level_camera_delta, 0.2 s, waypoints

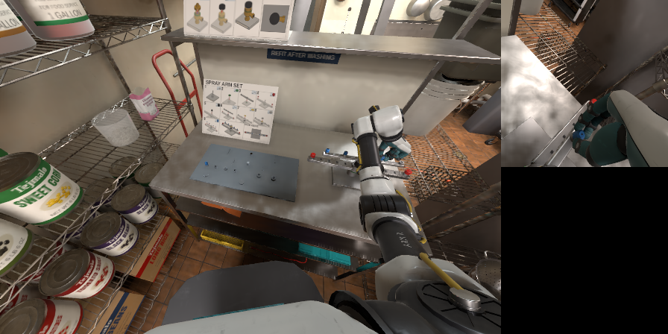R 545 496 482, 3 100 2, 100 -3 0, 6, tips 16 36 124, 24 58 126, 7 55 125, -11 43 56, -22 42 51. Base. Camera 1525, 0 76 66, 100 0 0

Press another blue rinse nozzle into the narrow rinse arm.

R499501501500500501505t500497500i500503500m500503500r500500500l501499501 B500500500
